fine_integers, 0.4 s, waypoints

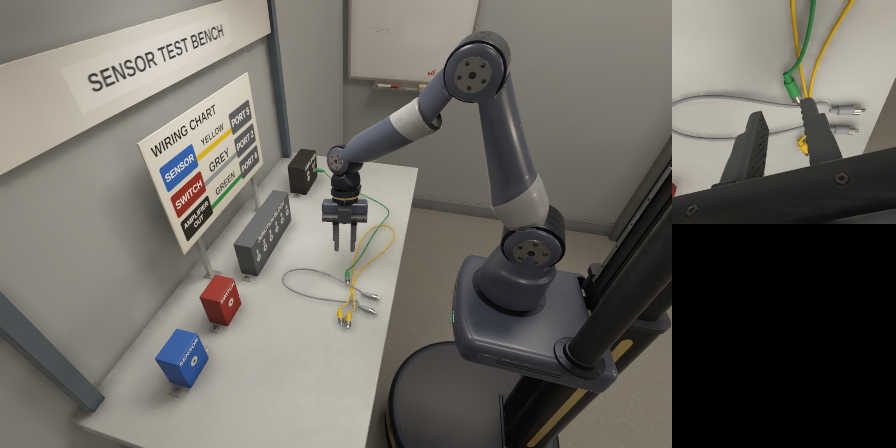R 468 7 963, -8 33 -94, -98 -22 1, 30. Base. Camera 295 638 1583, 23 -73 -64, -96 -28 -2
46757,690,96343,-22663,18107,4039,2966,0,0,0

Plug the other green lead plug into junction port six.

46443,1311,96326,-22971,17816,4077,2966,9,-5,3
